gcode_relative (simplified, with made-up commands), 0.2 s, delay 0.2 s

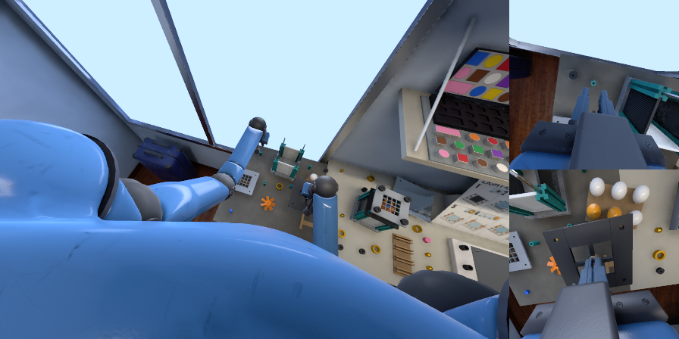R 389 -152 193, 19 -1 -98, -5 -100 0, 5. L 642 141 146, 29 -1 -96, -3 -100 0, 21. Base. Camera 91 18 935, 43 12 -89, 28 -96 0

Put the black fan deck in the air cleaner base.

T1 G91 G1 X36.5 Y20.6 Z24.2 A0.1 B-0.2 C-0.5 S0.0
